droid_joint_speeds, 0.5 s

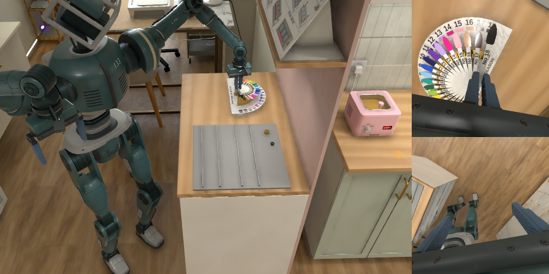R joints -15 132 41 98 -46 100 -147, 375 -300 506, 0 0 -100, 0 -100 0, 110. L joints 21 109 -74 83 124 -44 -73, 190 676 108, 0 0 -100, -57 -82 0, 7. Torso joints 489. Base. Camera 1137 -554 1191, -51 53 -68, 73 68 -1

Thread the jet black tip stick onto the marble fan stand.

[0.00, 0.00, 0.00, 0.00, 0.00, 0.00, 0.00, 0.00, 0.03, -0.02, -0.07, -0.06, 0.03, 0.00, -0.20, 1.00, 0.000, 0.000, 0.000, 0.000]
